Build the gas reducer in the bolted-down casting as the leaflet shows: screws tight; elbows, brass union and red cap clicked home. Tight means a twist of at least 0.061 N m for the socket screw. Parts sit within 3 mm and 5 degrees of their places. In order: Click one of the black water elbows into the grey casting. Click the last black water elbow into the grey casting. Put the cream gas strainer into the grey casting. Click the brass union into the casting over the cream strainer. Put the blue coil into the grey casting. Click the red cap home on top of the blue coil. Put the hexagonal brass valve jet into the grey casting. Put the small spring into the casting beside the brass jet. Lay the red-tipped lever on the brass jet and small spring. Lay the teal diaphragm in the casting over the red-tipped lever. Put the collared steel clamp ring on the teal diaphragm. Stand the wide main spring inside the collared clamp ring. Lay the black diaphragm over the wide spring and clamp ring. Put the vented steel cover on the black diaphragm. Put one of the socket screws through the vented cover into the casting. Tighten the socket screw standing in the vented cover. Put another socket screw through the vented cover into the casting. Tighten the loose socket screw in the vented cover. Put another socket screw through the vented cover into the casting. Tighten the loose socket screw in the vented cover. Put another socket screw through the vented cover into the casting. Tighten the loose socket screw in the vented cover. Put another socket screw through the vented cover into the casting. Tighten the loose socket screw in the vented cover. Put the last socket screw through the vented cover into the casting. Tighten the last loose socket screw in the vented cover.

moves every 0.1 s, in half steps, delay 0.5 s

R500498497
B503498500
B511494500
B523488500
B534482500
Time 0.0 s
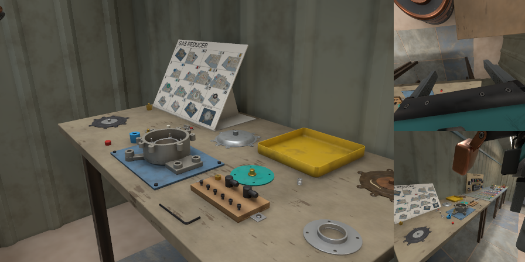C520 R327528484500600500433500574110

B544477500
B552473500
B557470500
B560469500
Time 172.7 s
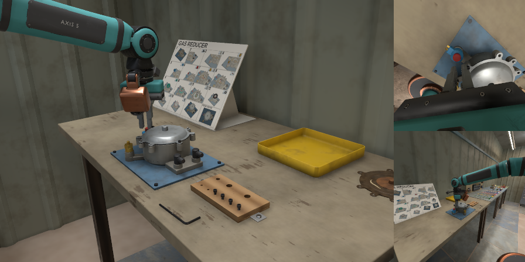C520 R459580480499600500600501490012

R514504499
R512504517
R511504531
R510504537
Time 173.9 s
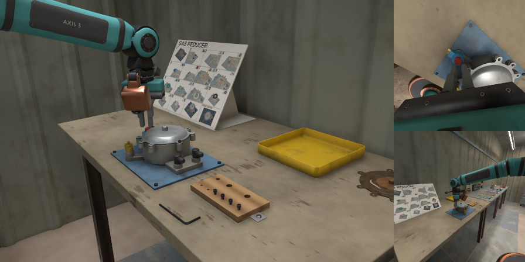C520 R459580482499600500600501490013

R511504531
R510504539
R505504530
R497504512
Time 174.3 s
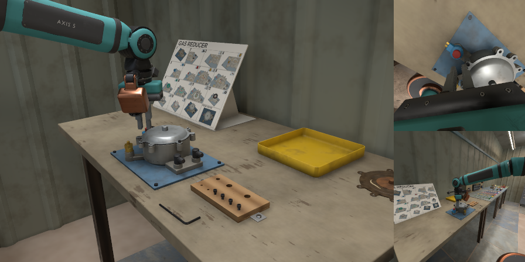C520 R458580477500600500600500490013

R495504488
R495504468
R500504464
R510502475
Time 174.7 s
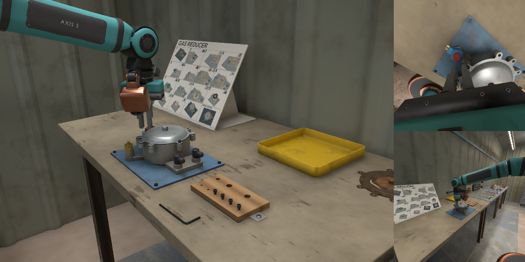C520 R459580480499600499600501490012

R514502499
R511504515
R510504519
hold
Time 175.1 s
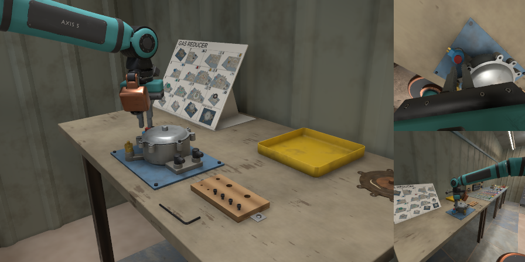C520 R458580480500600500600500490013

hold
hold
hold
R504504518
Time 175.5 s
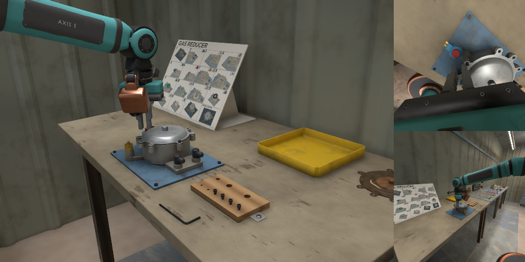C520 R459580477499600500600501490012

R503504528502496498500
R507504531502484498500
R515504525502466498500
R519504514502444500500
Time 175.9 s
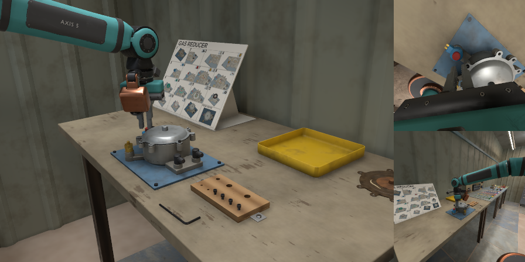C520 R459580478499600499599501490012

R522504507502426500500
R514502496502416500500
R509502493502412500500
R505502487502414501500
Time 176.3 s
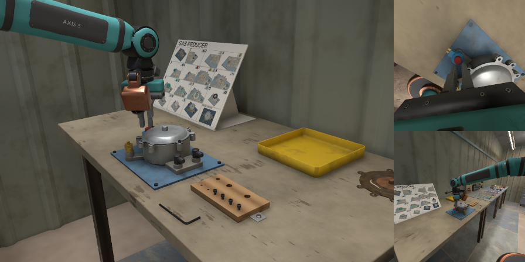C520 R459580481499600499600501493012

R506504485500420500500
R507504483500436500500
R509504487500454500500
R508502491500474500500
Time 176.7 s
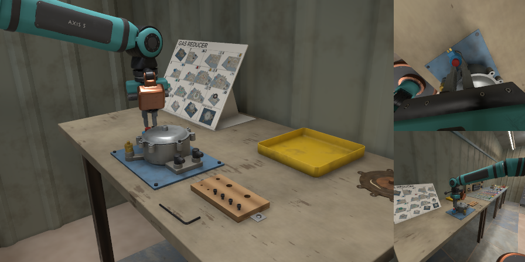C520 R462580483500600500595500531013

R507502496500486500495
hold
R504504499500498500497
hold
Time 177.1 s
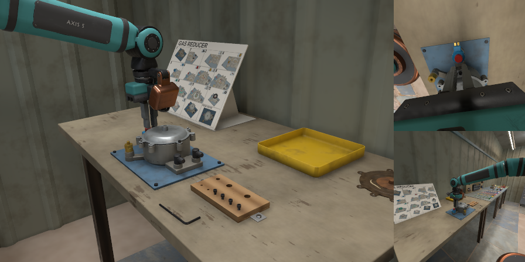C520 R462580480500600500575500566013

R504504499500504500500
R504504499500514500500
R504504499500526500500
R506504500500544500500
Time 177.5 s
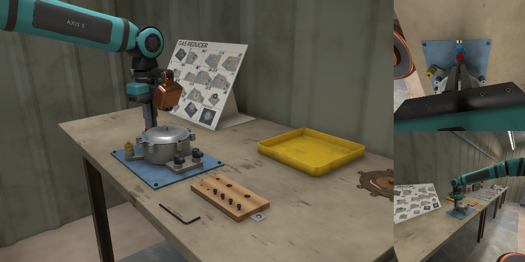C520 R463580480500600500569500573007

R506504500500560500500
R507504501500572500500
R507504500500578500500
R506504501497582501500
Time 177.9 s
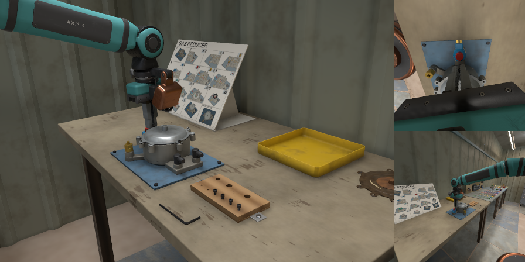C520 R463580480500600500571500571006

R506504501497582501500
R506504500498578499500
R506504501500568500500
R506504501500546500500
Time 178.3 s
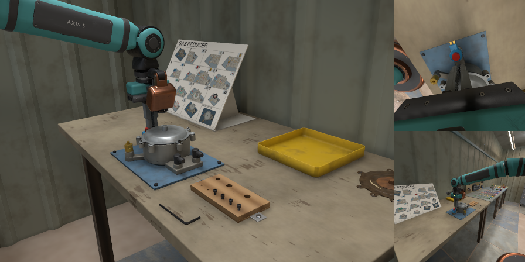C520 R463580480500600501588500547007

hold
R504504500500510500500
hold
R502504500500502500497
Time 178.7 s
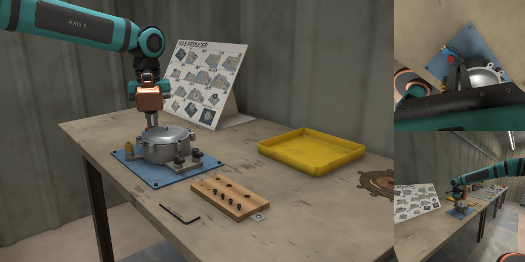C520 R464580480500600500600500506006

R502504500500500500500
hold
hold
R502504500500500500507
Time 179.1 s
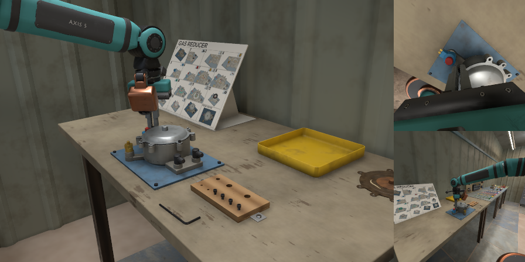C520 R464580480500600500600500490006

hold
hold
hold
R504490500500498500500
R506466495
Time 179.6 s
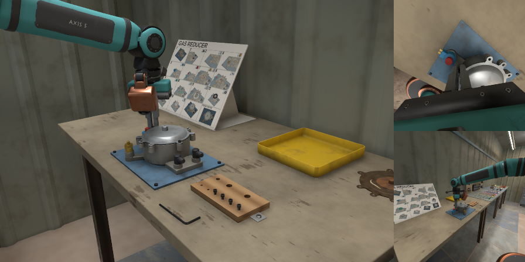C520 R464580480500600500599500490007

R514446480500490500500
R526438457500480502500
R544448428500468502500
R562464396500454502500
R574486375500444500503
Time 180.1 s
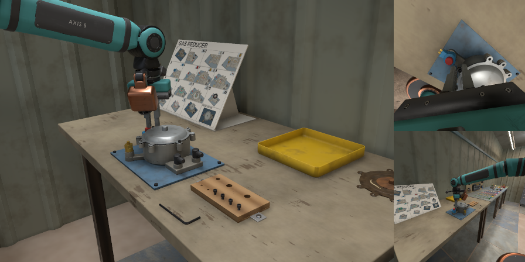C520 R464579480500600500600500490013

R580506361500438500500
R582526357500438500500
R583540356500436500500
R583550356498436499500
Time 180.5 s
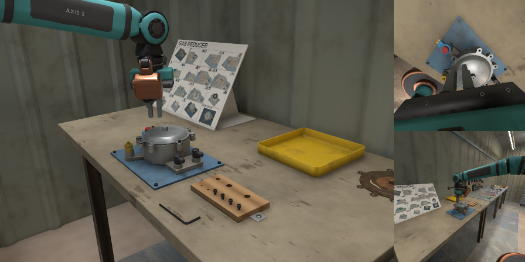C520 R467571475500600500600500498013

R583552354499436497500
R583554356499436497500
R583554356498436499500
R579552362498440499500
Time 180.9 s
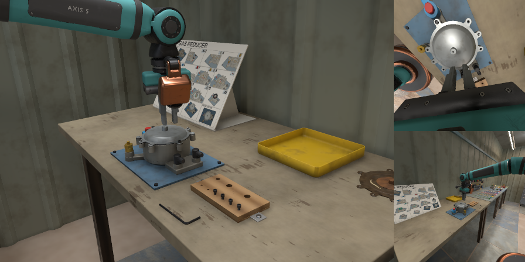C520 R478570455499600500596500529016

R573548375498444499500
R558542396500454500500
R544538425499466498500
R528534453499480498500
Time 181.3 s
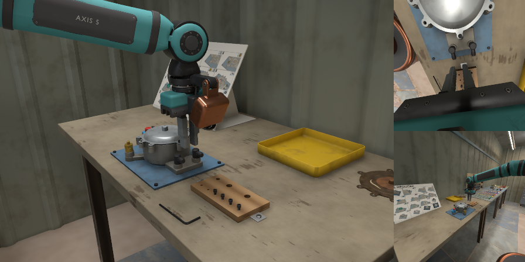C520 R492578430500600501578500563016

R515530476
R508520490500496500500
hold
hold
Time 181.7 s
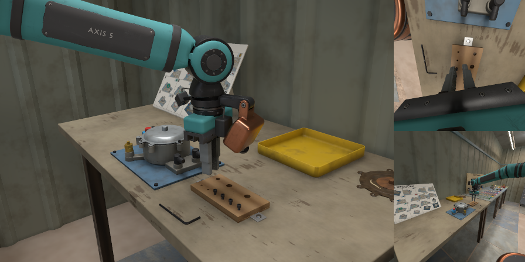C520 R503584411500600501557500582016

R501504502
R501504502
hold
hold
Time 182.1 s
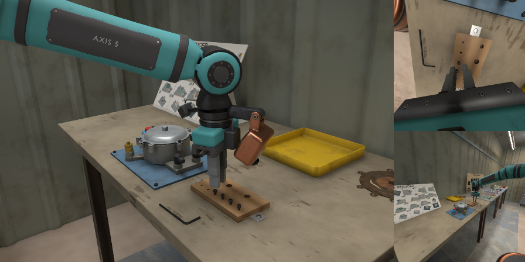C520 R505588407500600500551500586016

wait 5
R499502503
hold
hold
R499518503
R499530503
R499534503
R501528502
R501518502
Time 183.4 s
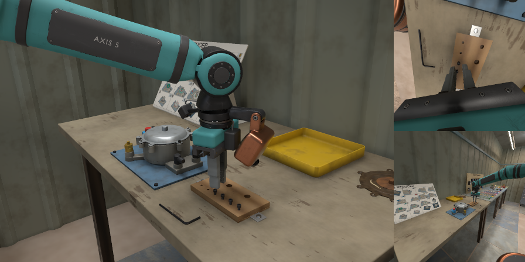C520 R505588407500600501551500586016

R501512502498500501493
hold
R501504502498500501497
hold
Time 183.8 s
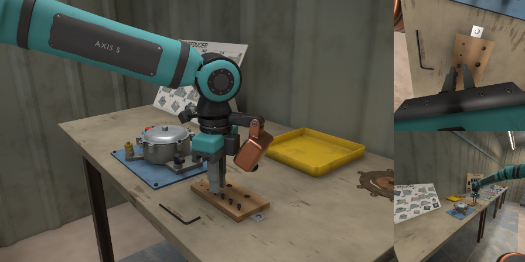C520 R505592407500600501551500586016

R501500502
R501486502
R500468504500498500497
R499456517500490500500
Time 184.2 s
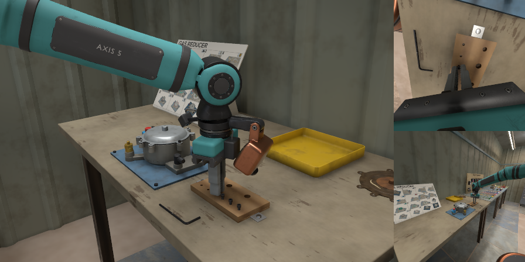C520 R505593407499600500551500586007

R494454536500476500500
R487460570500456500500
R482468598500438500500
R476472624500424500500
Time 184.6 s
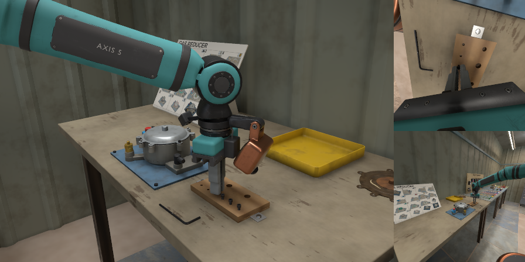C520 R505592407499600500551501586006

R474472637500416500500
R472472643502410500500
R471472647502408500500
R472472646502408500500
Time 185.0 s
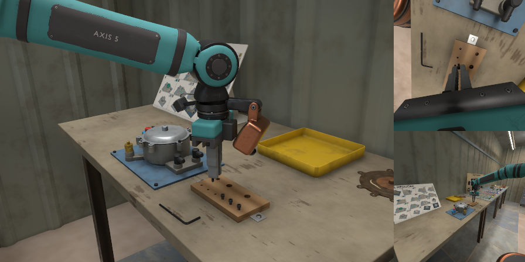C520 R504585413500600500539500592006

R471474646502408502500
R476478634501416502500
R479484618501426503500
R484492591502442501500
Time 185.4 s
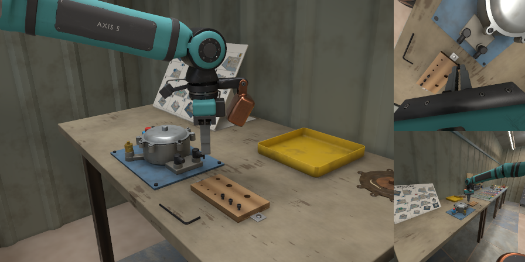C520 R499580434500600499495501600006

R488500566502458501500
R494506541502474501500
R499512520
R502514510
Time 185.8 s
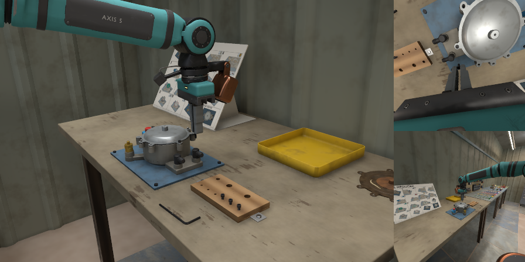C520 R495575455500600499449500586006

hold
hold
R503504500
hold
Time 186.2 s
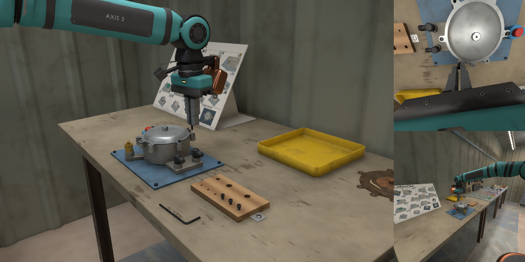C520 R493575466500600500431500572006

hold
hold
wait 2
R503504500
hold
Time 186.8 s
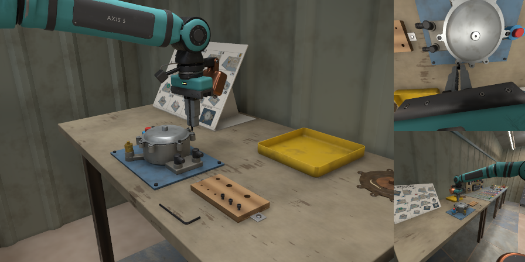C520 R493576466499600500430500571006

hold
R503508497503500500500
R503512497506500500500
R503514497
R501514499504500501500
R503514500
R503514500
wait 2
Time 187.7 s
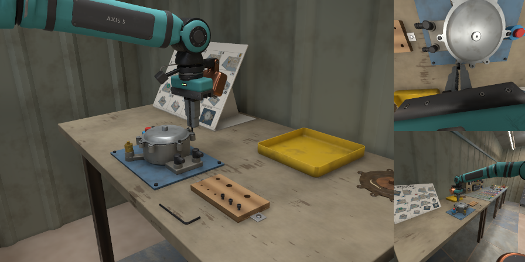C520 R493576466499600502430498571006

hold
hold
R503512500
R503518500500502500500
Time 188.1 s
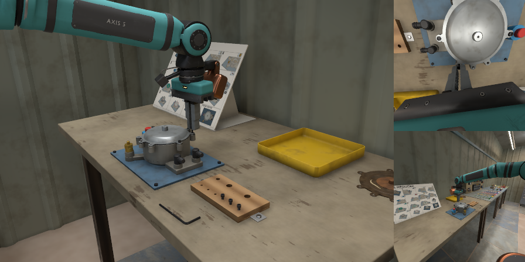C520 R493578466499600503430497571006

R503518500500518500500
R503512500500540500500
R504508498500568500500
R504508495500590500500
R503508495500608500500
R503508495500618500500
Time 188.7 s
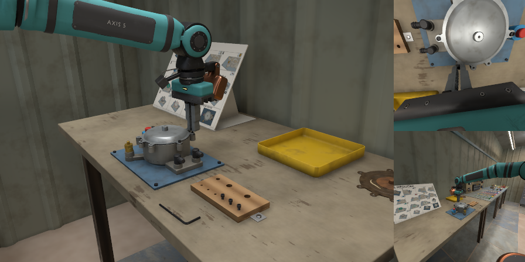C520 R493579466499600503430497571006

R502508494500624500500
R501508494500624500500
R502508494500616500500
R501508496500602500506
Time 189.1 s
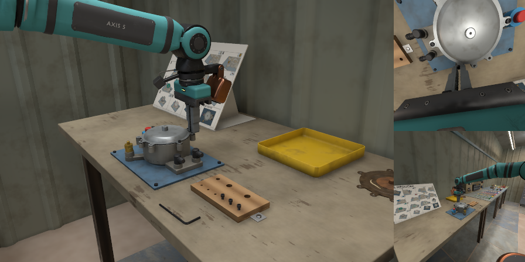C520 R493580466500600503453497588006

R501508496500572500500
R503504496499542503500
R509502492498518504500
R519502489497506507500
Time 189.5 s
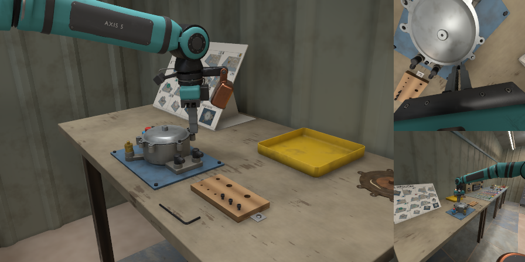C520 R493580465502600503514497599006

R528504498
R531504512498500504500
R523504528
R511504536
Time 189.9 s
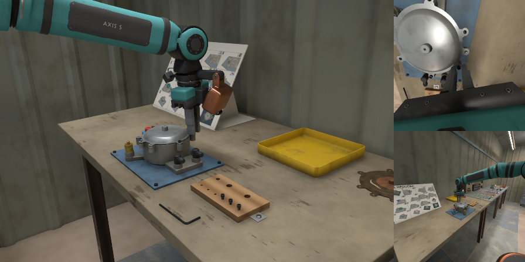C520 R493580464503600502556497583012

R491502539
R476504535
R470504524
R476504508
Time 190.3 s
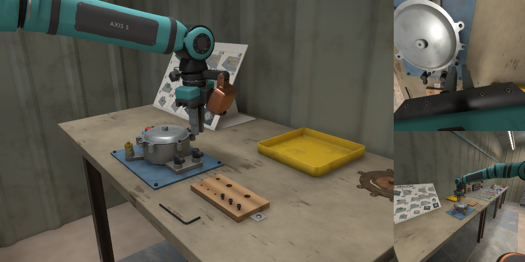C520 R496580464500600501558499581012

R495504494
R513504483
R525504477
R531504475
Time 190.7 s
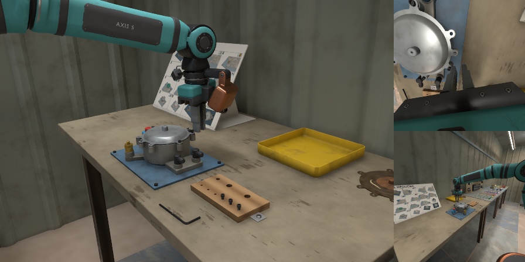C520 R496580469500600500558500581012

R526502484
R514502499
R493502515
R478504524
